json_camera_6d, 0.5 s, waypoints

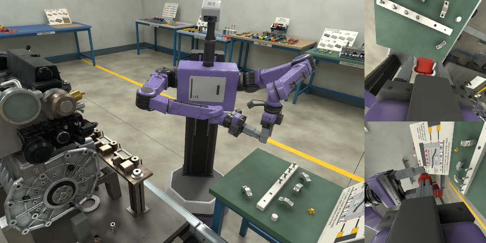R 327 57 1045, 82 43 -39, -16 81 56, 3. L 357 65 1030, -4 87 49, -55 39 -74, 57. Base. Camera 823, 3 -87 -49
{"right": {"position": [0.327, 0.057, 1.045], "rotation": [-0.553, 0.395, -0.734, -0.161, 0.813, 0.559], "gripper": 0.003}, "left": {"position": [0.357, 0.065, 1.030], "rotation": [0.831, 0.297, -0.470, -0.555, 0.390, -0.735], "gripper": 0.057}, "base": [0.000, 0.000, 0.000]}

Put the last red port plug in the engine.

{"right": {"position": [0.327, 0.057, 1.045], "rotation": [-0.554, 0.394, -0.734, -0.161, 0.813, 0.559], "gripper": 0.000}, "left": {"position": [0.359, 0.015, 1.001], "rotation": [0.836, 0.294, -0.463, -0.547, 0.392, -0.739], "gripper": 0.057}, "base": [0.000, 0.000, 0.000]}
